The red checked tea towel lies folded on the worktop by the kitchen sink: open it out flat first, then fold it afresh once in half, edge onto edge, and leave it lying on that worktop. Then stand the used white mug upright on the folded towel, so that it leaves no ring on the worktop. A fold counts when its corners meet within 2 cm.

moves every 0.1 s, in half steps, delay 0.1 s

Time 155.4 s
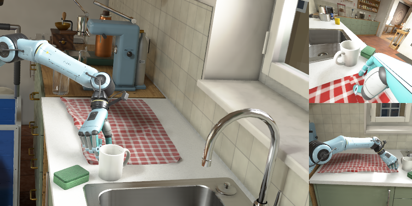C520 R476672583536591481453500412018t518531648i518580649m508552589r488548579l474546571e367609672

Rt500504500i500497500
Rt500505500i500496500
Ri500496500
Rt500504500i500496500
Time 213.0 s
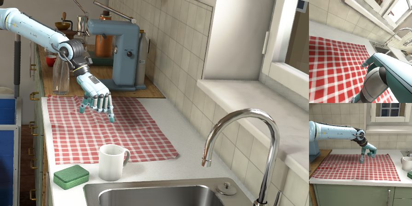C520 R462656631500600501589501455083t518487647i518623648m508552588r488548579l475547571e332585690

R526528405498508499500
R515520435
R509510465
hold
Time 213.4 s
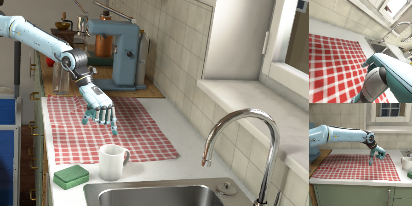C520 R466661616499600501587501451083t518487647i518623648m508552588r488548579l475547571e341590682

hold
hold
hold
hold
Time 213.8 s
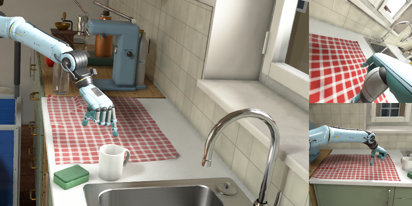C520 R467661615500600500587500451083t518487647i518623648m508552588r488548579l475547571e342590681

hold
hold
hold
hold
